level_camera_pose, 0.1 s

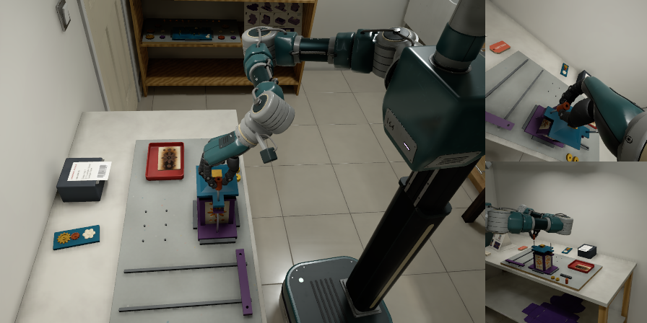R -16 664 583, -2 100 -1, -100 -2 -10, 10, tips 15 34 124, 24 59 126, 7 60 125, -10 43 56, -22 42 51. Base. Camera 916, 4 71 70, 100 -6 0
R496666396498600499400498490010t500500500i500500500m500500500r500500500l500500500 B500500500

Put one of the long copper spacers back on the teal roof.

R496666396498600499400497490000t502510497i499494498m500494498l501499501
